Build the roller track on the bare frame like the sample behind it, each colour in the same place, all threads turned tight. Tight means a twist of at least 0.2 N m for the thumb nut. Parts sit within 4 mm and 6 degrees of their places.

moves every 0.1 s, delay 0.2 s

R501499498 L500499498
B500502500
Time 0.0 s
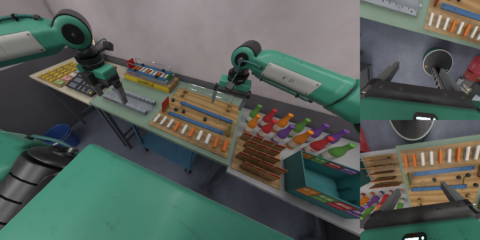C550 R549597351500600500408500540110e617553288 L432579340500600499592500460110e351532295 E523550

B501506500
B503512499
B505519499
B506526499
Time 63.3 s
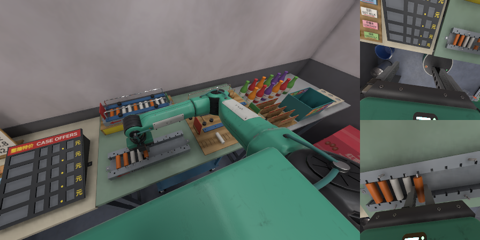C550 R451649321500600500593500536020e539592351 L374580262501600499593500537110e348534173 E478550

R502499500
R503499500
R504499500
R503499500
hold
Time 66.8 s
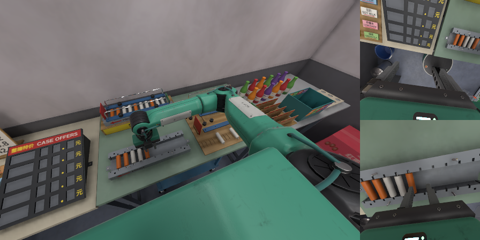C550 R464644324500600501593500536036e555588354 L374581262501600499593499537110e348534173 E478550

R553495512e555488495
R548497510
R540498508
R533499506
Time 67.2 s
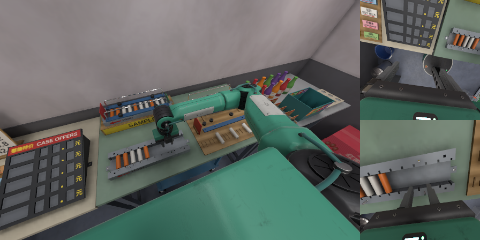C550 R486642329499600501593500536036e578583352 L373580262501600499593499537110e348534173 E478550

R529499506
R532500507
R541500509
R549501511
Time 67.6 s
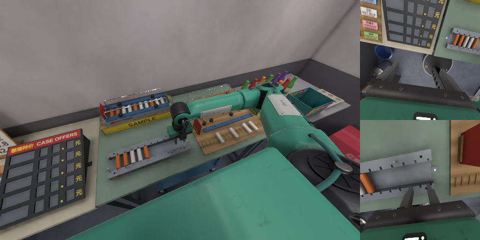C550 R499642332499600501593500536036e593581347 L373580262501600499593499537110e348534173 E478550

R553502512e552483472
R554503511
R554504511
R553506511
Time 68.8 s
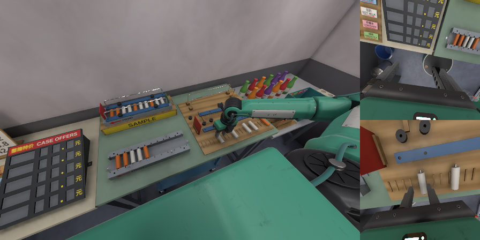C550 R555648345499600500593501537036e638565310 L373580262501600499593500537110e347534173 E478550

R500499499
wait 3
R499500500
hold
hold
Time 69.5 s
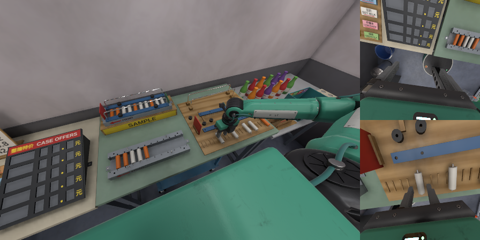C550 R556648345499600500593501537036e638566310 L373580262501600499593500537110e347534173 E478550

hold
R501503499
R501508499
R501513499
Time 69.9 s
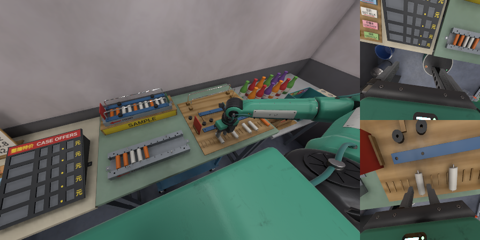C550 R555649345499600500593500537036e638566310 L373580262501600499593500537110e347534173 E478550

R501516499
R501515499
R500511499
R500505499
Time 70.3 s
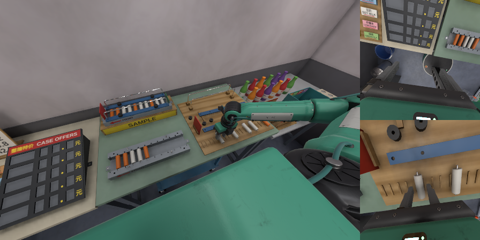C550 R556655345499600500593501536036e637567312 L373580262501600499593500537110e347534173 E478550

hold
hold
R501499499500500500477
hold
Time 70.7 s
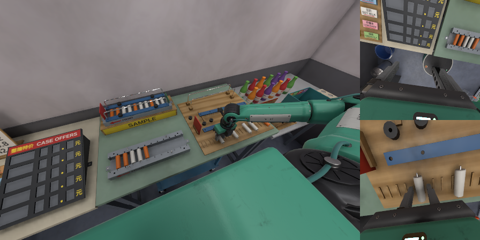C550 R556657345499600500593500537036e636568312 L373580262501600499593500537110e347534173 E478550

hold
hold
R500499500
R500494500500500500490
R498487499
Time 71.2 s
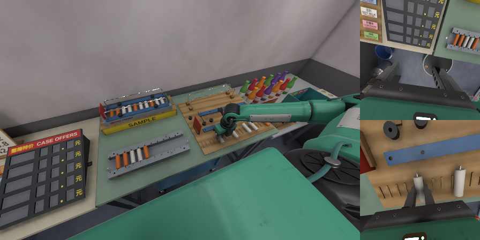C550 R556657345499600500593500537020e636568312 L373580262501600499593500537110e347534173 E478550

R491480497
R481476495
R467479492e482503524
R456485490
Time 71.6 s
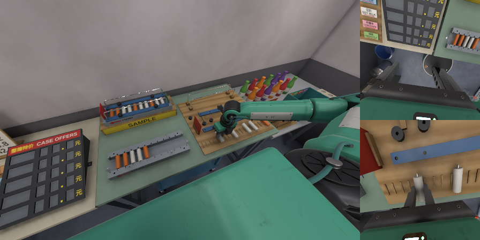C550 R552649344499600500593501537020e635567313 L373580262501600499593500537110e347534173 E478550

R450488489
R449490488
R449491487
R449492487
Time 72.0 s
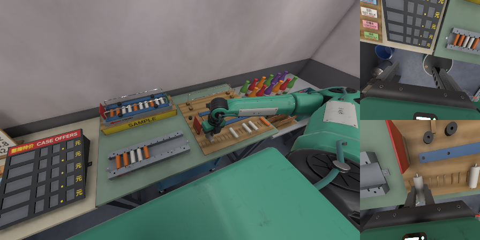C550 R532644340500600500593500537020e623572328 L373580262501600499593500537110e347534173 E478550

R448494488e449513535
R448495488e445510533
R449495488
R450496488
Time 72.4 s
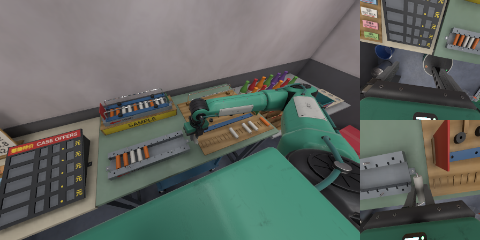C550 R510642335500600500593500536020e602578343 L373580262501600499593500537110e347534173 E478550

R456498489
R464499491
R472499493
R474500494
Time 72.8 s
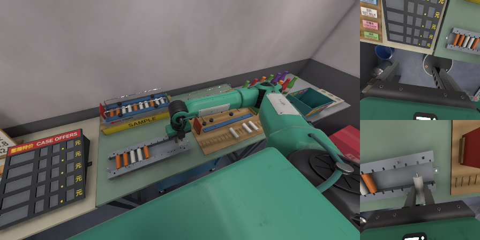C550 R491641331500600500593500536020e582582351 L373580262501600499593500537110e348534173 E478550

R468501492
R460502490501500500500
R454503489e447505505
R454504489
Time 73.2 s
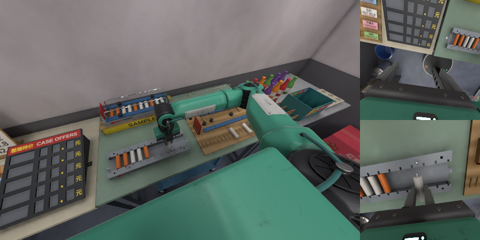C550 R474642327500600500593500536020e566585354 L373580262501600499593500537110e348534173 E478550

R463509491
R476514494
R489516496
R498513498
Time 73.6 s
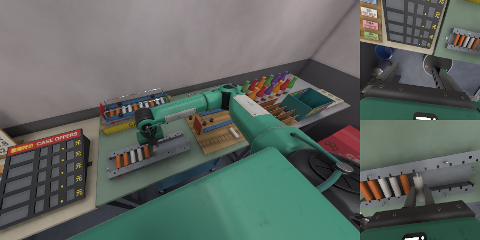C550 R461645324500600500593500536020e549588354 L374580262501600499593500537110e348534173 E478550

R501507500
R501502500
hold
hold
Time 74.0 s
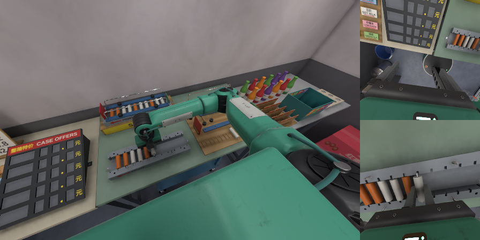C550 R460649324500600501593500536020e548590353 L373580262501600499593500537110e348534173 E478550

hold
hold
R502499500
R503499500
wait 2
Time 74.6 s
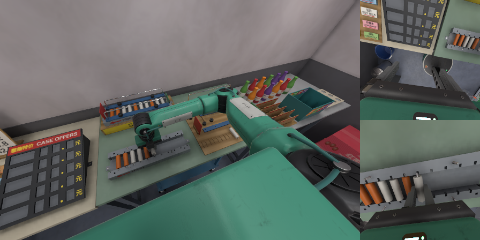C550 R460649324500600501593500536020e549590353 L373580262501600499593500537110e348534173 E478550

hold
R501502499
R501505499500500501500
R501508499
R502509499
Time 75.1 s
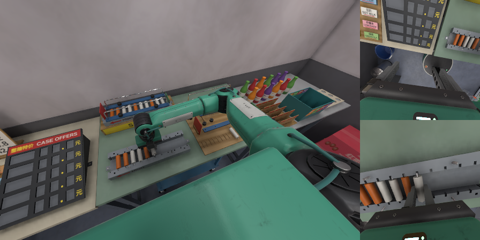C550 R460650324499600500593500536020e549591353 L373580262501600499593500537110e348534173 E478550

R502508499
R501506499
R501503499
hold
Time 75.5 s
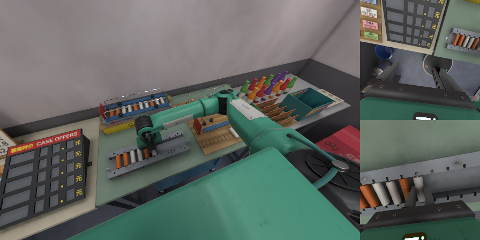C550 R460654324499600500593501536020e549592352 L373580262501600499593500537110e348534173 E478550

hold
R501499500500500500510
R501499500500500500508
hold
hold
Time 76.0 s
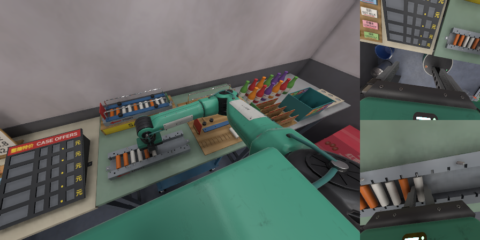C550 R460654324499600500593501536030e549593352 L373580262501600499593500537110e348534173 E478550

R501498499
R501493499
R502486500
R509479502500500500503
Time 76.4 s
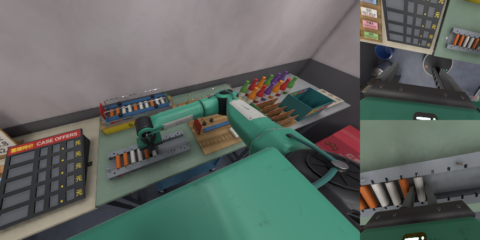C550 R460654324499600500593501536028e549592352 L373580262501600499593500537110e348534173 E478550

R520475504500500499506
R535480508
R547487511
R554492513e556487498
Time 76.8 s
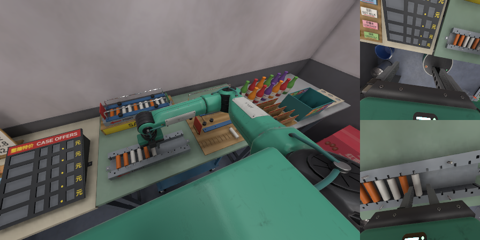C550 R466645325500600501593500536034e557587354 L374580262501600499593499537110e348534173 E478550

R555493513e558486494
R555494513e559488489
R555495513e559487485
R555497513
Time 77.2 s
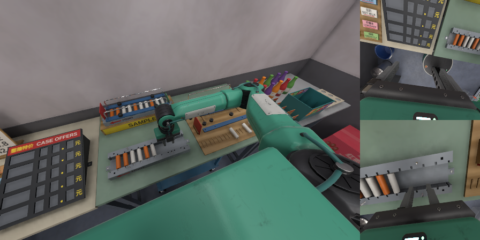C550 R487642331499600501593500536034e581582351 L373580262501600499593500537110e348535173 E478550

R554498513
R549498512
R543499510
R533500508
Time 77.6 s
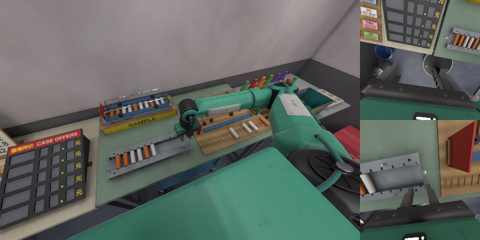C550 R510641336500600501593500536034e605577342 L373580262501600499593499537110e347535173 E478550

R528500506
R533500508
R542501510
R550502512
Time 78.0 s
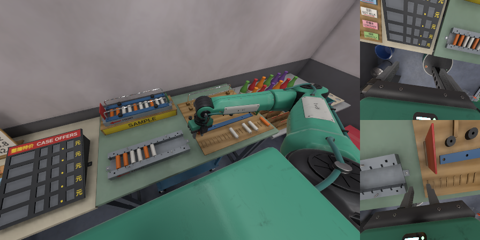C550 R524641340500600501593500537034e618574333 L373580262501600499593500537110e347535173 E478550

R554504513
R555505513
R554506513
R554507513
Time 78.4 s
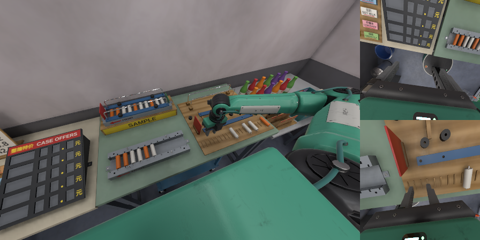C550 R544643345500600501593500536034e633567316 L373580262501600499593500537110e347535173 E478550

R553508513500500500500
R550508512
R544507510
R532505507
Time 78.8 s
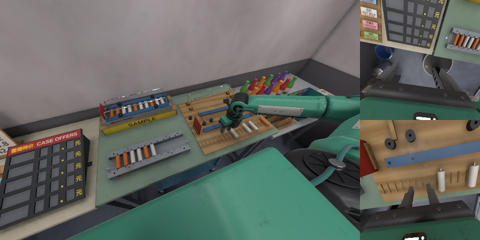C550 R569646352500600500593500537034e642561302 L373580262501600499593500537110e347535173 E478550

R520503504
R509501501
R503500500
hold
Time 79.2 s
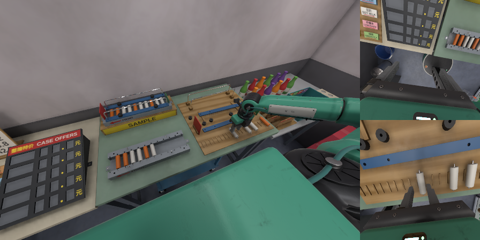C550 R579648354500600500593500537034e645559297 L373580262501600499593500537110e347534173 E478550

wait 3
R499499499
R498499499
hold
hold
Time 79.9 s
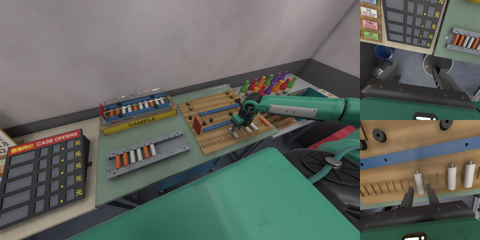C550 R579648354500600500593500537034e645559297 L373580262501600499593500537110e347534173 E478550

hold
R500504499
R500509499500501500500
R500514498
R501516499
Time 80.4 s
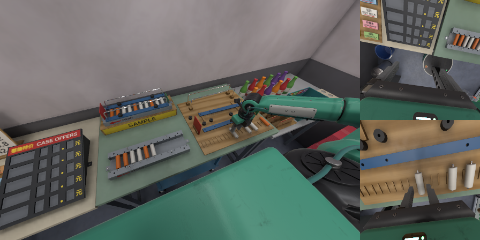C550 R579650354500600501593500537034e644559298 L373580262501600499593500537110e347534173 E478550

R501514499
R500510499
R500506499
R500502499
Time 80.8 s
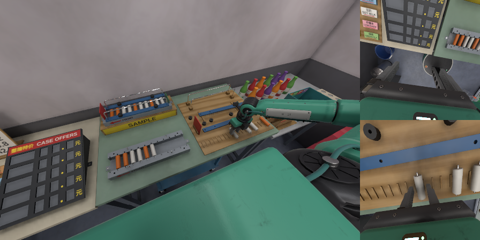C550 R579656354500600500593500536034e643561300 L373580262501600499593500537110e347534173 E478550

hold
hold
R500499499500501500478
hold
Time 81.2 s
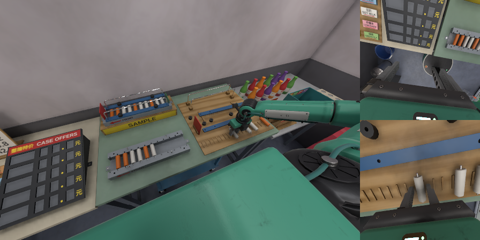C550 R579657354500600500593500536034e643561300 L373580262501600499593500537110e347534173 E478550

hold
hold
R501495499
R500489500500499500500
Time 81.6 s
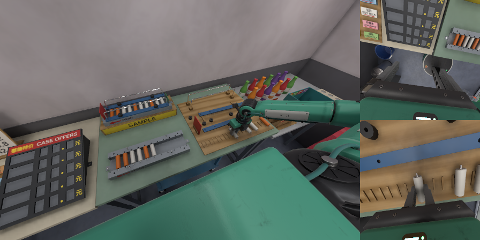C550 R579657354500600500594500535020e643561300 L373580262501600499593500537110e347534173 E478550

R494482498
R484475496
R472472493
R459474490
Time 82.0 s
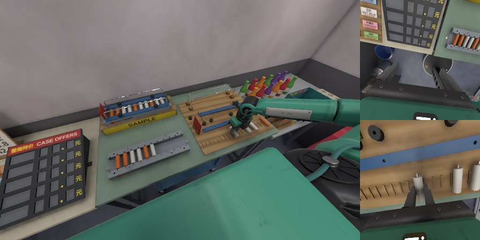C550 R576650353500600500593500536020e643560299 L373580262501600499593500537110e347534173 E478550

R451477487e487508528
R449477487
R450476488
R450478486
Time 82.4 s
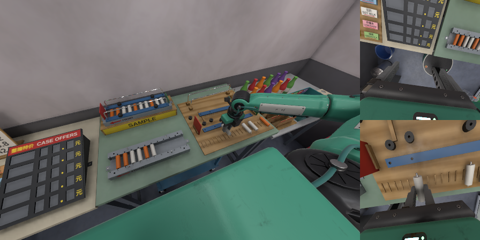C550 R557640349500600501593500536020e638563309 L373580262501600499593500537110e347534173 E478550

R453481487
R458486489
R465492491e474505529
R472495492 Le501496500
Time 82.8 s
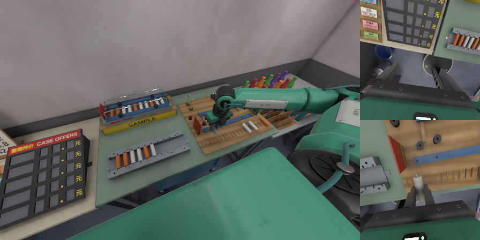C550 R535632344500600500593500536021e628568324 L373580262501600499593500537110e347535173 E478550

R471498492
R462501490
R453506488
R448510487
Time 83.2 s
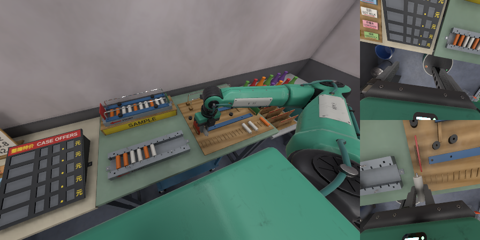C550 R523632341500600500593500536021e615570335 L373580262501600499593500537110e347534173 E478550

R447512486e445517530
R448512486e443515526
R448511486e442514522
R448510486
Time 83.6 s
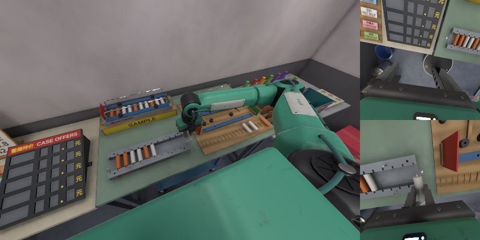C550 R501637335500600500593500536021e593577348 L373581262501600499593500537110e348534172 E478550

R447510486
R448510486
R455511488
R466514491
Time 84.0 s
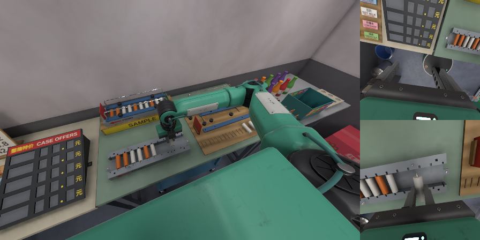C550 R478641330500600500593500536021e568583354 L373580262501600499593500537110e348534173 E478550

R480516494
R492516497
R499512499
hold
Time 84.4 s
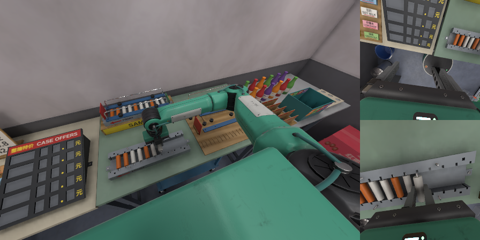C550 R468648327500600500593500536021e557588353 L374580262501600499593500537110e348534173 E478550

hold
hold
hold
R502499500
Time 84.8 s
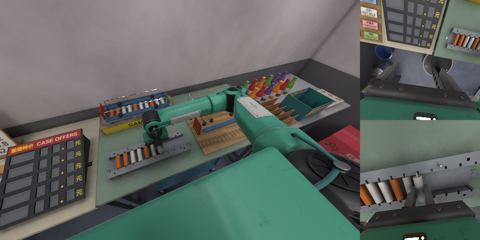C550 R468649327500600500593500536021e557589353 L373580262501600499593500537110e348534173 E478550

R503499500
R503499500
hold
hold
hold
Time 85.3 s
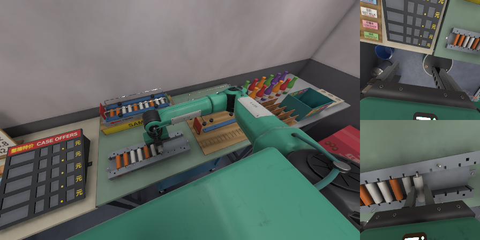C550 R468649327500600500593500536021e558589353 L373580262501600499593500537110e348534173 E478550

R501503499
R501506499500499501500
R501509499
R502509499500500501500
R501508499
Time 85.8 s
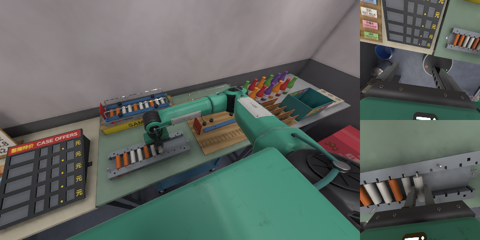C550 R468651327499600500593501536021e558590353 L373580262501600499593500537110e348534173 E478550

R501507499
Re498500500
hold
hold
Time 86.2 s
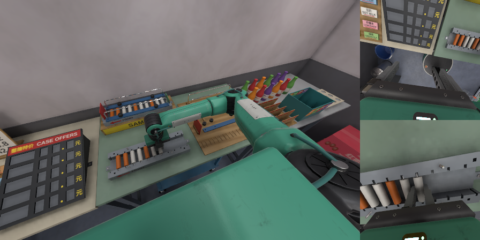C550 R468655327499600500593501536021e558592352 L373580262501600499593500537110e348534173 E478550

hold
R501499500500500500510
R501499500500500500508
hold
